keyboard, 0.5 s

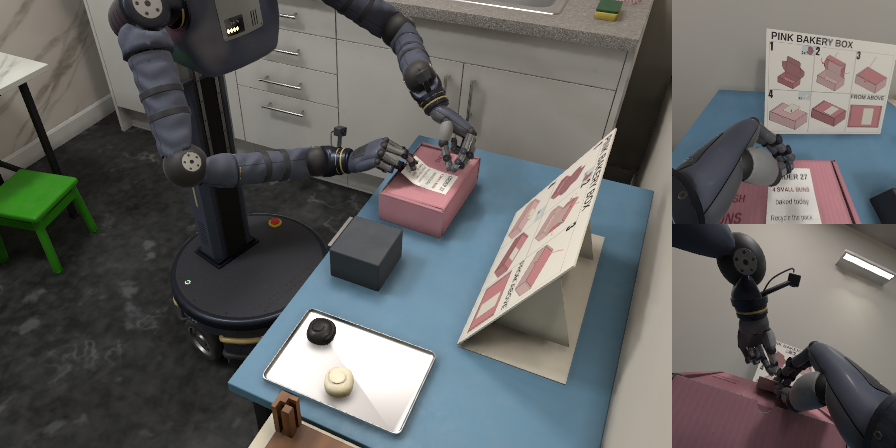R 145 792 1149, 90 41 -15, 34 -88 -33, 0, tips 15 40 124, 23 51 125, 7 52 125, -10 43 56, -22 42 50. L 235 772 1113, -17 74 -65, -97 0 25, 0, tips 15 -41 124, 23 -50 125, 6 -50 125, -10 -41 60, -22 -40 55. Base. Camera 890, -2 64 77, 100 3 0

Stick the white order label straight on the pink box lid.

L> a8 f26 s11
